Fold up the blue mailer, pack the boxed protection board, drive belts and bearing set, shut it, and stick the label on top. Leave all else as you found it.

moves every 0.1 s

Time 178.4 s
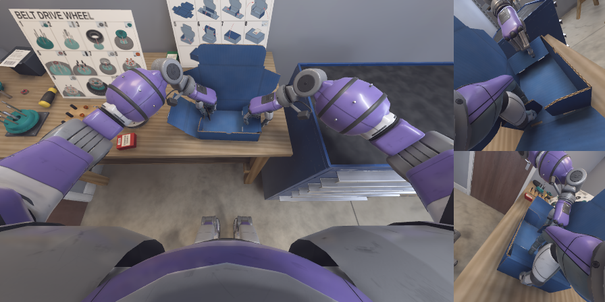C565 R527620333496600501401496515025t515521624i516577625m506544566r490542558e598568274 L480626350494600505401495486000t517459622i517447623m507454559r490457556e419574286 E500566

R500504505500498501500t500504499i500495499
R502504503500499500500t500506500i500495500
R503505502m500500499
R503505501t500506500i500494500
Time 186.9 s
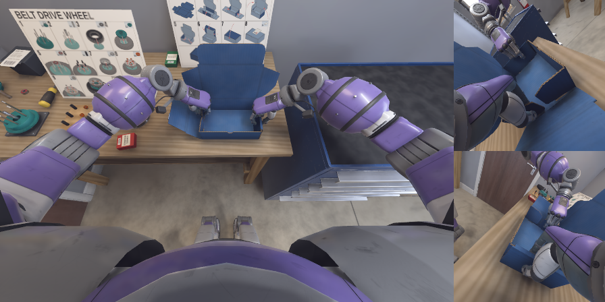C565 R530623336494600502401494508003t516534623i517558623m507545559r490543556e598568276 L475625349499598521400500499000t518461623i517447623m507454561r490457556e412574280 E500566

hold
R503517499 Li501508497
hold
Ri501493498
R502515499498501498500t500512497
R499507499497501493500t500511497i500494499
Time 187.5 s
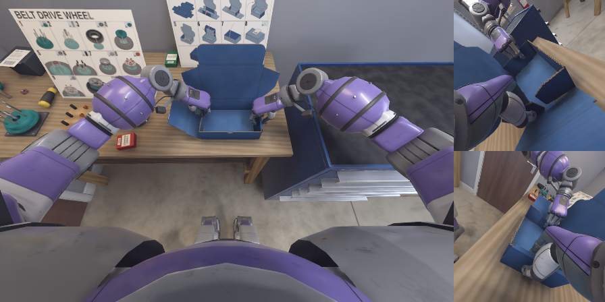C565 R530623336495600502401495509003t516534623i517558623m507545559r490543556e598568276 L475625349499598521400500499000t517461623i517447623m507454561r490457556e412574280 E500566

R496498498497502488500t501514496i501491497
R496497499498502491500t503523491i503482492m500500504r500500501
R498498500500500498500t504528488i504477489
R501498500500500506500t504530487i504477489
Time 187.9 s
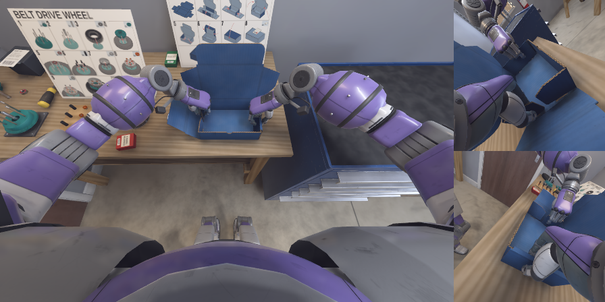C565 R530622334505600500401505510002t516534624i518558623m507545563r490543557e597566278 L475625348499598521400500499000t518460623i517447624m507454561r490457556e412574280 E500566

R504498500501500513500m499500500r500500499
R506499500501500515500m500500499 Lt502487496
R506499499501500515500
R504500499501500516500
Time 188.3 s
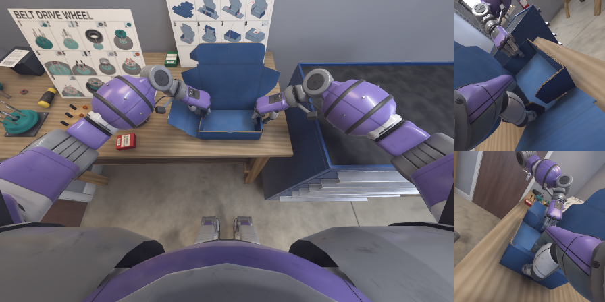C565 R531621334484599502402484510002t515535624i517558623m507547562r490543556e599568273 L475625348500598521400500499000t518460623i517447624m507454561r490457556e412574280 E500566

R504500500501500515500
R503500500501500509500
R501500500
hold
hold
